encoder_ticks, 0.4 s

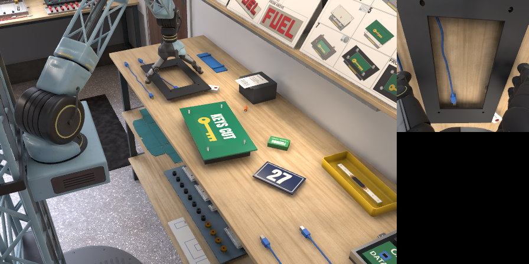R joints -39 48 12 87 -15 46 54, 586 557 20, 3 0 -100, 100 6 3, 152, tips 0 -119 156, 30 119 160, 0 118 160, -30 119 160. Torso joints 488. Camera 98 -1019 869, 29 77 -57, 93 -37 -2
1605,2593,2189,3034,1882,2566,2662,152,0,-119,156,30,119,160,0,118,160,-30,119,160,488

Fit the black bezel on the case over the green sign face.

1603,2597,2187,3034,1881,2562,2663,152,0,-119,156,30,118,160,0,118,160,-30,118,160,488
